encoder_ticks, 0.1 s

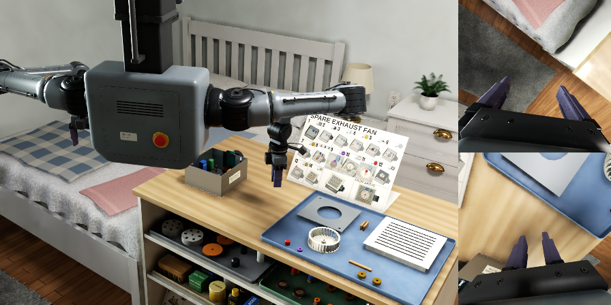R joints 103 73 -126 129 -69 -12 36, 321 -348 116, 1 0 -100, -95 -30 -1, 32. L joints 103 83 -109 128 -84 -3 -46, 331 401 181, 1 0 -100, 0 -100 0, 94. Torso joints 492. Base. Camera -1273 -488 1004, 88 18 -44, 20 -98 2
3223,2879,616,3521,1262,1914,2454,32,3217,2995,805,3503,1098,2012,1525,94,492,0,0,2048

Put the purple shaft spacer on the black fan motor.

3225,3008,604,3527,1247,1888,2270,32,3217,2995,805,3504,1096,2012,1526,94,492,0,0,2048
